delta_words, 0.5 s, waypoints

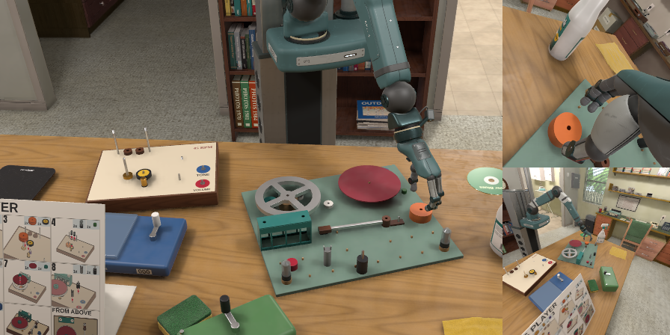R 346 853 1079, 0 100 0, 33 0 -94, 59, tips 15 10 124, 24 84 126, 6 84 126. Base. Camera 924, -4 57 82, 100 6 0

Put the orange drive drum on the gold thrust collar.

R right 2 down 36 near 2 tipaway 0 close 1t500500500i500500500m500500500 B500500500
